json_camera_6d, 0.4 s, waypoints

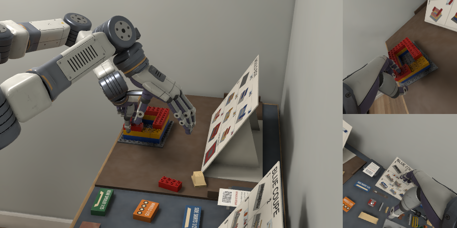R -17 18 1104, -2 89 46, 99 10 -14, 96, tips 15 -12 123, 21 106 124, 4 106 125, -13 107 122, -28 104 102. L -136 36 1677, 0 87 49, -22 48 -85, 27, tips 15 -17 124, 14 -76 124, 6 -43 74, -10 -40 66, -22 -39 59. Base. Camera 1742, 2 -89 -45
{"right": {"position": [-0.017, 0.018, 1.104], "rotation": [0.170, -0.447, 0.878, 0.985, 0.096, -0.141], "gripper": 0.096, "thumb": [0.015, -0.012, 0.123], "index": [0.021, 0.106, 0.124], "middle": [0.004, 0.106, 0.125], "ring": [-0.013, 0.107, 0.122], "little": [-0.028, 0.104, 0.102]}, "left": {"position": [-0.136, 0.036, 1.677], "rotation": [0.975, 0.104, -0.195, -0.221, 0.475, -0.852], "gripper": 0.027, "thumb": [0.015, -0.017, 0.124], "index": [0.014, -0.076, 0.124], "middle": [0.006, -0.043, 0.074], "ring": [-0.010, -0.040, 0.066], "little": [-0.022, -0.039, 0.059]}, "base": [0.000, 0.000, 0.000]}

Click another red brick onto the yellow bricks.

{"right": {"position": [-0.013, 0.017, 1.107], "rotation": [0.169, -0.445, 0.880, 0.985, 0.099, -0.140], "gripper": 0.096, "thumb": [0.015, -0.012, 0.123], "index": [0.021, 0.106, 0.124], "middle": [0.004, 0.106, 0.125], "ring": [-0.013, 0.107, 0.122], "little": [-0.028, 0.104, 0.102]}, "left": {"position": [-0.136, 0.025, 1.669], "rotation": [0.974, 0.124, -0.190, -0.226, 0.437, -0.871], "gripper": 0.028, "thumb": [0.015, -0.018, 0.124], "index": [0.016, -0.077, 0.127], "middle": [0.006, -0.044, 0.074], "ring": [-0.010, -0.040, 0.066], "little": [-0.021, -0.039, 0.059]}, "base": [0.000, 0.000, 0.000]}
